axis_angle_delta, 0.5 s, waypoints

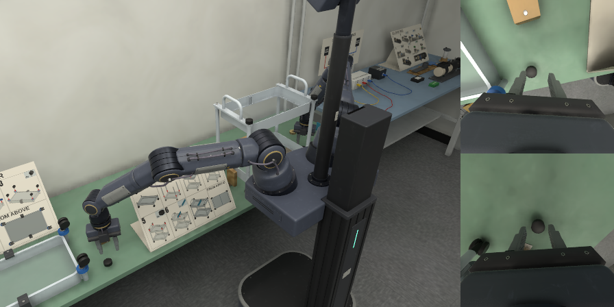R 430 -433 740, 0 0 -100, -87 -50 0, 46. L 327 713 769, -1 -1 -100, -34 -94 1, 46. Base. Camera -685 914 1791, 67 -50 -55, -61 -80 -1

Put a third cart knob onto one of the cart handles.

right position: 0.0 0.0 0.0
left position: -1.1 1.5 -2.9; rotation: 0.03 -0.07 1.00 4.8
base: 0.0 0.0 0.0
